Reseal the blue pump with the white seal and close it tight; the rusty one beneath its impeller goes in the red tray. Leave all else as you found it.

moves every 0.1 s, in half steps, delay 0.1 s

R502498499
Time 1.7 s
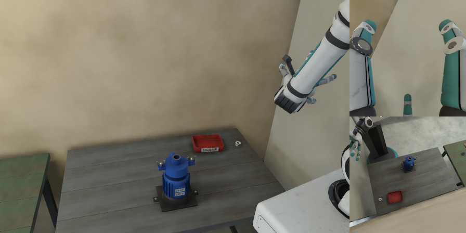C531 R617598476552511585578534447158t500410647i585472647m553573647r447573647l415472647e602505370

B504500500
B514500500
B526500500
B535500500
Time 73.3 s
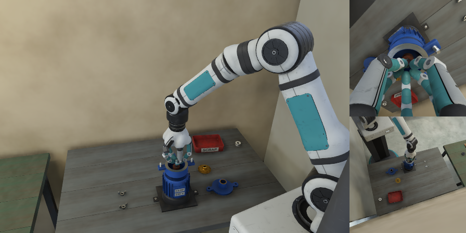C531 R504674453500600501476499597016t500483646i516498646m506514645r488512646l484494646e564547399

Rm505503501
Rt500499500
hold
hold
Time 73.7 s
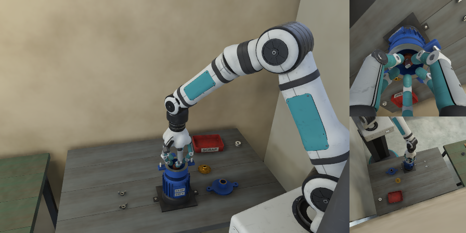C531 R504674453500600501476499597033t500476647i523493647m514519647r485520647l477492647e564547399

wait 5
R502502501t500504500i497501500m498497500r503497500l503501500
R502504501498500499500t500507500i493502500m497496500r505494500l507502500
R502504501t500505500i490503500m497496500r504496500l510503500
Rt500505500i495502500m497495500r504495500l505502500
Rt500505500i495502500m497495500r503496500l505502500
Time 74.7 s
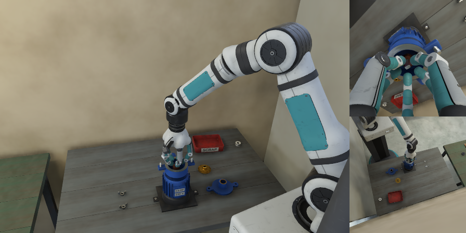C531 R504675453500600500476500597023t500481647i518494647m512516647r489516647l482494647e563547400

Rt500504498i494502497m496495497r504495497l507502497
R502504499t500516490i476507485m486481485r514481485l524508485
R502510499t500502499i497501498m498497498r502497498l504501498
R502516499t500507497i491503495m494491495r506491495l509503494
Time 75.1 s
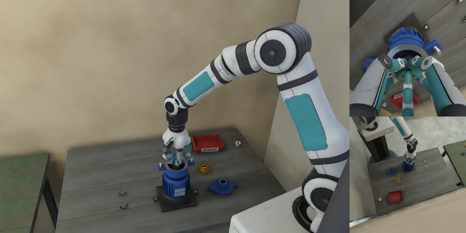C531 R504675453500600500476500597007t500488644i509497644m507509644r494509644l491497644e563548400

R502522499t500500501i500500501m500499501r500499501l500501500
R502528499i500501500m499499500r500499500l500501500
R502536499l500501501
R502536499i498500499
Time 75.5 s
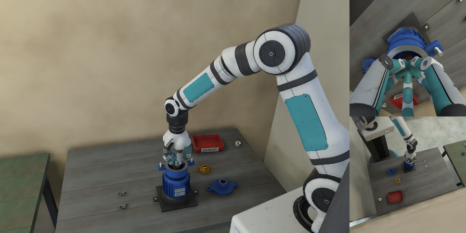C531 R504677453500600500476499597008t500487645i511497645m507510645r493510645l489497644e562548401

R503526497t500498501i501500501m501501501r500501501l499499501
Rt500504499i493502497m496495497r504495497l507502497
Rt500509495i486505491m491488491r509488491l514504491
Rt500514492i480506486m488483486r513483486l520506486
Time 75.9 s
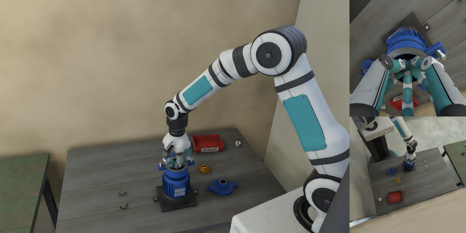C531 R504679453500600501476499597007t500488645i511497645m507509645r493509645l488497645e561549402

Rt500511493i482506488m489485488r512485488l519505488
Rt500510494m490486489r511486489l518505489
Rm490485488r511485488l518505488
Rt500508495i486505491m492489491r509489491l514504491
R502516499t500503498i495502497m497496497r503496497l505501497
R503510497t500499500i501500500m500501500r500500501l500500501
R503498497r500501500l499500500
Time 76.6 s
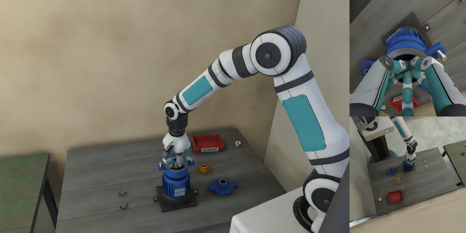C531 R504680453500600500476500597005t500490644i510497644m506509644r493509644l488497644e561550402

R505488497t500499500i501500500m501501500r500501500
R503484497502500501500t500499500r499501500l499499500
R503480497t500497499i502499499m501502499r499502499l498499499
Rt500496500i503499500m502502500r498503499l497498499
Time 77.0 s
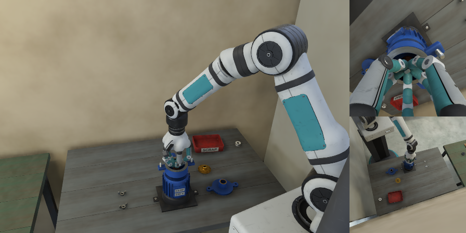C531 R504678453500600501476499597010t500488644i512496644m507511644r492511645l486497645e562549401

Rm502502500r498502499
Rl499500500
Rt500497501i503499501m502502501r498502501l498499501
Rt500496502i504499502m502503502r498503502l497499502
Rt500496502i504498502m503503502l497498502
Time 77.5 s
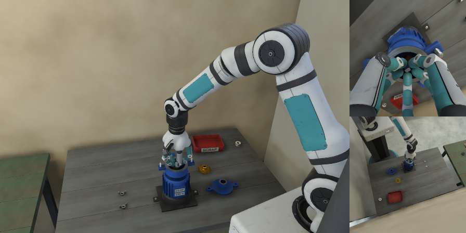C531 R504677453500600501476499597018t500483644i516495645m510513645r489514644l483495644e563548400

Rt500497502m502503502r499502502
R504504501t500498501i502499501l498499501
R504510501
R504512499r500501500
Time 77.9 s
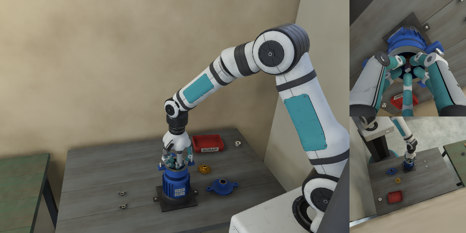C531 R504678453500600501476499597025t500480647i519494647m512516647r488516646l480494646e562548401

R502510499i501500500
R502506499
Rm501501500
Rt500502500i500500501m499499500r500500501l500500501
Rt500505500i497501501m498496500r502497501l503501501
